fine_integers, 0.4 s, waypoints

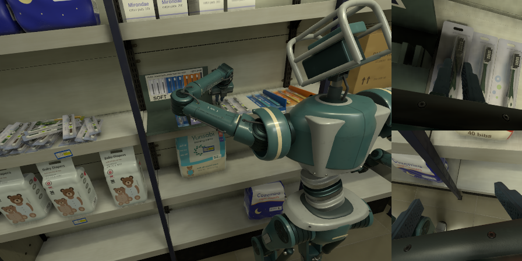R 223 -356 791, 60 23 -77, 35 -94 0, 110. L 529 232 1186, 54 0 -84, 0 -100 0, 17. Base. Camera -506 533 1595, 87 -13 -48, -20 -98 -9
22261,-35615,79141,-27965,-5030,-10183,11000,52922,23231,118569,30115,-4,8918,1696,0,0,0

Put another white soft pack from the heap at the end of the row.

22257,-35615,79146,-27964,-5030,-10185,11000,52666,23396,117746,30116,-7,8912,1445,-2,5,0
